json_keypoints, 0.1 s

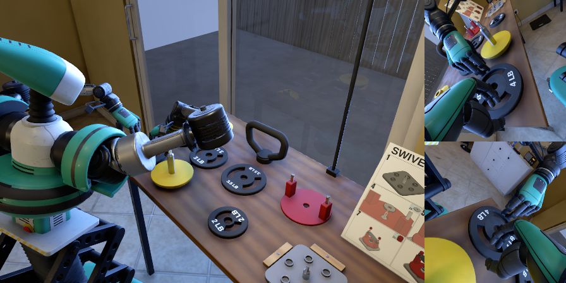R 426 -130 40, -1 1 -100, 2 100 1, 27, tips 15 26 124, 24 68 125, 6 67 125, -10 40 66, -21 39 60. L 430 25 39, 1 0 -100, -1 100 0, 27, tips 15 -26 124, 24 -68 125, 6 -67 125, -10 -41 66, -22 -39 60. Base. Camera -407 -813 803, 72 40 -56, 47 -88 -3
{"right": {"points": [426.7, -130.9, 159.8, 425.3, -153.4, 39.6, 426.3, -106.7, 39.9], "thumb": [15.2, 25.9, 124.4], "index": [23.9, 67.8, 125.1], "middle": [6.0, 67.4, 125.1], "ring": [-10.0, 40.4, 66.3], "little": [-21.5, 39.4, 59.7]}, "left": {"points": [429.0, 24.7, 158.8, 429.4, 48.7, 38.9, 430.0, 1.8, 38.7], "thumb": [15.0, -25.8, 124.4], "index": [23.7, -68.1, 125.0], "middle": [5.8, -67.3, 125.3], "ring": [-10.1, -40.5, 66.1], "little": [-21.6, -39.0, 59.6]}, "base": [0.0, 0.0, 0.000]}

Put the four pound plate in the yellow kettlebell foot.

{"right": {"points": [426.2, -130.4, 155.4, 425.2, -152.9, 35.2, 425.3, -106.2, 35.5], "thumb": [14.6, 25.4, 123.8], "index": [24.0, 68.0, 125.1], "middle": [5.9, 67.6, 125.1], "little": [-21.3, 39.4, 59.8]}, "left": {"points": [428.7, 25.2, 158.8, 429.0, 49.3, 38.9, 429.8, 2.1, 38.7], "thumb": [15.1, -25.6, 124.4], "middle": [5.8, -67.4, 125.4], "ring": [-10.2, -40.8, 66.2], "little": [-21.2, -39.2, 60.2]}}
